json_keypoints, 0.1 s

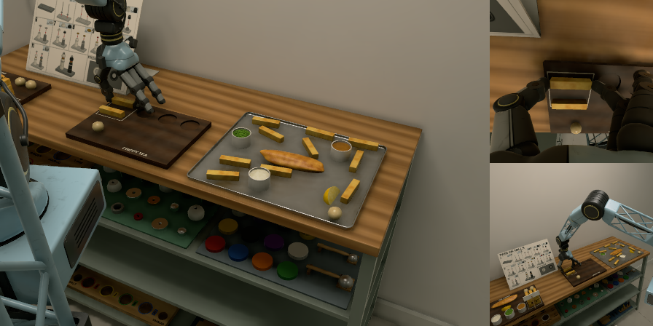R 813 75 904, -1 -3 -100, -34 -94 3, 76, tips 0 -52 176, 30 113 166, 0 48 178, -30 114 166. Camera -404 -405 1600, 80 8 -60, 10 -99 1
{"arm": {"points": [815.1, 78.0, 1023.7, 829.8, 119.7, 902.3, 797.0, 29.7, 905.2], "thumb": [0.0, -51.5, 176.0], "index": [30.3, 113.4, 166.0], "middle": [0.0, 47.6, 177.9], "ring": [-30.3, 113.7, 165.8]}}

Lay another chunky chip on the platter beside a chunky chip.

{"arm": {"points": [815.6, 77.4, 1023.2, 830.6, 120.2, 901.7, 797.1, 28.1, 904.7], "thumb": [0.0, -53.5, 176.0], "middle": [0.0, 47.9, 177.8], "ring": [-30.3, 113.4, 166.0]}}
